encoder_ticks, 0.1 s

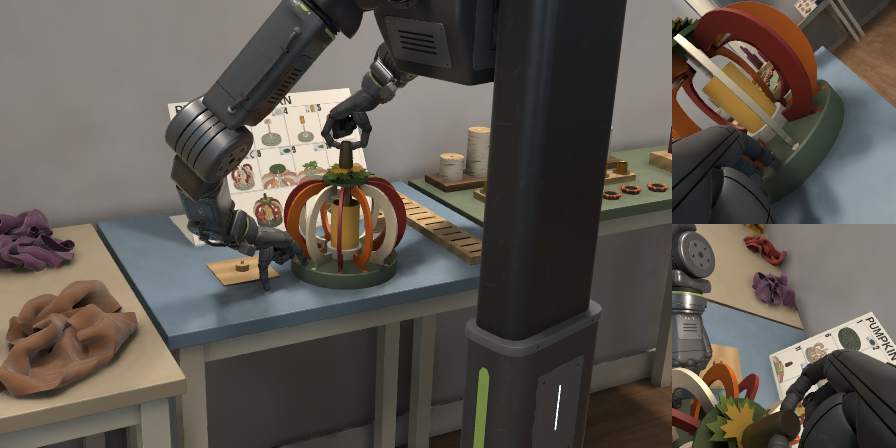R joints 56 38 -97 131 16 -72 70, 352 -20 1035, 1 0 -100, 84 54 1, 9, tips 13 24 91, 16 54 92, 5 38 53, -8 36 47, -18 35 42. L joints 24 38 -69 71 120 -42 -108, 357 121 824, 0 -28 -96, 2 96 -28, 52, tips 14 3 104, 13 -87 104, 5 -36 62, -8 -33 56, -18 -33 50. Torso joints 929. Base. Camera -823 1020 1472, 71 -61 -35, -65 -76 1
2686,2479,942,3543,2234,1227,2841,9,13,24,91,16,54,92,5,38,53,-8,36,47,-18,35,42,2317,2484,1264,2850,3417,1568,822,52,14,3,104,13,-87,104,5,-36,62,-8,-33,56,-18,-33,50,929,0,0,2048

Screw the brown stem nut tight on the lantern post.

2700,2495,933,3535,2260,1284,2794,0,21,48,76,20,31,77,5,37,53,-9,35,47,-18,35,42,2322,2479,1251,2843,3401,1578,835,38,13,7,104,14,-72,107,5,-37,62,-8,-33,56,-18,-33,50,929,0,0,2048
